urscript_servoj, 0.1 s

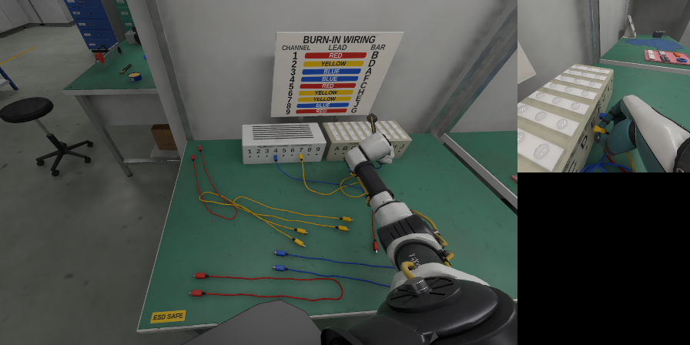R joints 23 45 60 -2 -60 114, 475 -730 873, 55 -20 -81, -34 -94 0, 1, tips 17 35 124, 16 56 124, 7 45 63, -10 43 56, -22 42 51. Torso joints 334. Base. Head -25 44. Camera 86 -41 1435, 62 -30 -73, -42 -91 2
servoj([0.3967, 0.7894, 1.0448, -0.0264, -1.0438, 1.9884])
rq_move(253)
set_thumb([0.017, 0.035, 0.124])
set_index([0.016, 0.056, 0.124])
set_middle([0.007, 0.045, 0.063])
set_ring([-0.010, 0.043, 0.056])
set_little([-0.022, 0.042, 0.051])
set_torso([0.334])
set_base([0.000, 0.000, 0.0000])
set_head([-0.4367, 0.7692])

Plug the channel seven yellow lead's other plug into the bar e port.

servoj([0.3979, 0.7897, 1.0430, -0.0235, -1.0392, 1.9862])
rq_move(255)
set_thumb([0.018, 0.043, 0.122])
set_index([0.017, 0.049, 0.122])
set_base([0.000, 0.000, -0.0004])
set_head([-0.4347, 0.7692])
